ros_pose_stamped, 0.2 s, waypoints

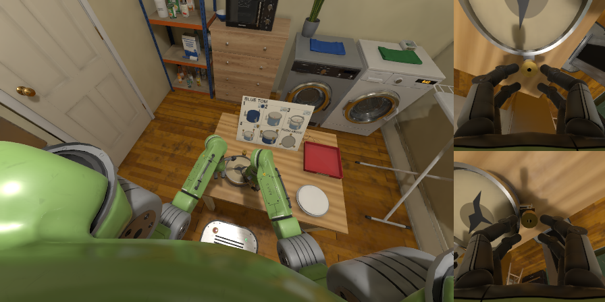R 386 -40 872, -1 1 -100, -57 -82 0, 35, tips 19 -26 147, 18 25 146, -18 23 146, -18 -23 146. L 398 145 872, -1 0 -100, -91 -41 1, 34, tips 18 25 146, 18 -25 147, -18 -23 146, -18 23 146. Base. Camera 97 18 1631, 49 13 -86, 26 -97 0
right_pose: {position: {x: 0.3856, y: -0.0401, z: 0.8720}, orientation: {x: -0.954, y: 0.300, z: 0.004, w: 0.002}}
right_gripper: {position: 0.0351}
right_thumb: {thumb_x: 0.0185, thumb_y: -0.0257, thumb_z: 0.1470}
right_index: {index_x: 0.0184, index_y: 0.0254, index_z: 0.1465}
right_middle: {middle_x: -0.0184, middle_y: 0.0228, middle_z: 0.1460}
right_ring: {ring_x: -0.0184, ring_y: -0.0228, ring_z: 0.1460}
left_pose: {position: {x: 0.3978, y: 0.1455, z: 0.8722}, orientation: {x: 0.840, y: -0.543, z: -0.003, w: 0.002}}
left_gripper: {position: 0.0338}
left_thumb: {thumb_x: 0.0180, thumb_y: 0.0247, thumb_z: 0.1464}
left_index: {index_x: 0.0184, index_y: -0.0251, index_z: 0.1468}
left_middle: {middle_x: -0.0184, middle_y: -0.0227, middle_z: 0.1456}
left_ring: {ring_x: -0.0184, ring_y: 0.0226, ring_z: 0.1458}
base: {forward: 0.0000, left: 0.0000, turn_left: 0.000}

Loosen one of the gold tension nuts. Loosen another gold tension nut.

right_pose: {position: {x: 0.3915, y: -0.0345, z: 0.8724}, orientation: {x: -0.848, y: 0.530, z: 0.004, w: 0.002}}
right_gripper: {position: 0.0344}
right_thumb: {thumb_x: 0.0185, thumb_y: -0.0249, thumb_z: 0.1470}
right_index: {index_x: 0.0184, index_y: 0.0255, index_z: 0.1462}
right_middle: {middle_x: -0.0184, middle_y: 0.0246, middle_z: 0.1467}
right_ring: {ring_x: -0.0184, ring_y: -0.0247, ring_z: 0.1467}
left_pose: {position: {x: 0.4067, y: 0.1478, z: 0.8725}, orientation: {x: 0.684, y: -0.730, z: -0.001, w: -0.001}}
left_gripper: {position: 0.0342}
left_thumb: {thumb_x: 0.0180, thumb_y: 0.0245, thumb_z: 0.1464}
left_index: {index_x: 0.0184, index_y: -0.0254, index_z: 0.1467}
left_middle: {middle_x: -0.0184, middle_y: -0.0247, middle_z: 0.1467}
left_ring: {ring_x: -0.0184, ring_y: 0.0242, ring_z: 0.1462}
base: {forward: 0.0001, left: 0.0001, turn_left: 0.000}
